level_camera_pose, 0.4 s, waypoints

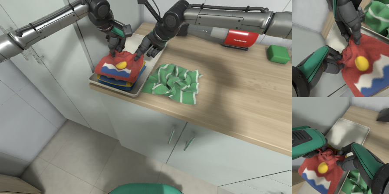R -33 342 454, -60 77 -22, 13 37 92, 3, tips 17 40 123, 25 58 125, 8 58 125, -10 43 56, -22 41 51. L -129 343 483, -33 94 -1, -51 -19 -84, 0, tips 18 -41 123, 24 -57 126, 8 -54 124, -10 -43 56, -22 -41 51. Base. Head 0 46. Camera 1293, 0 80 61, 100 0 0
R492586363440577478513537592003t500500500i500500500m500500500r500500500l500500500 L468586371467594499449481416000t500500500i500500500m500500500r500500500l500500500 B500500500 E500500

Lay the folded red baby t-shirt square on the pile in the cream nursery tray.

R492588363440577479513535593000t504539477i494482492m496479489l501499501 L468588371466594497449479416000t503462477i494523489m497517490r499500500l501501501
